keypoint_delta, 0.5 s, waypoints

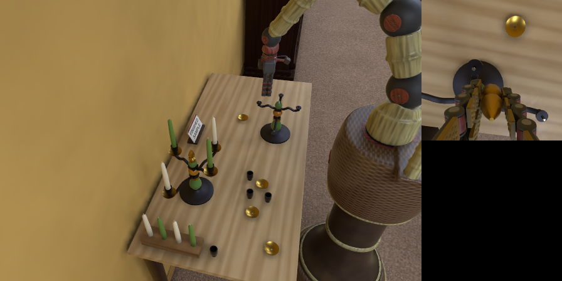R 222 930 1284, -1 100 1, 7 0 100, 26. Base. Camera 1177, -4 70 71, 100 5 0

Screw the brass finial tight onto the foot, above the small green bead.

R542492467504500524499501472 B500500500
